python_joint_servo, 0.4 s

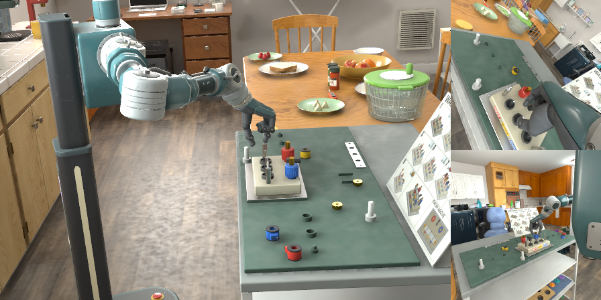R joints 83 98 -95 139 57 -52 42, 386 -281 935, 1 0 -100, 99 17 1, 15, tips 15 26 124, 15 67 126, 6 44 71, -10 40 64, -22 40 57. Torso joints 676. Base. Camera -216 -1800 1548, 29 88 -36, 94 -33 -5
arm.servo_j([1.456, 1.709, -1.653, 2.427, 1.003, -0.901, 0.729])
arm.gripper.move(0.015)
arm.move_thumb(0.015, 0.026, 0.124)
arm.move_index(0.015, 0.067, 0.126)
arm.move_middle(0.006, 0.044, 0.071)
arm.move_ring(-0.010, 0.040, 0.064)
arm.move_little(-0.022, 0.040, 0.057)
torso.move(0.676)
base.move(0.000, 0.000, 0.000)

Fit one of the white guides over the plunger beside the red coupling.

arm.servo_j([1.484, 1.375, -1.713, 2.507, 0.783, -1.123, 1.144])
arm.move_thumb(0.015, 0.027, 0.124)
arm.move_index(0.015, 0.066, 0.126)
arm.move_middle(0.006, 0.044, 0.073)
arm.move_ring(-0.010, 0.040, 0.066)
arm.move_little(-0.021, 0.040, 0.059)
torso.move(0.677)
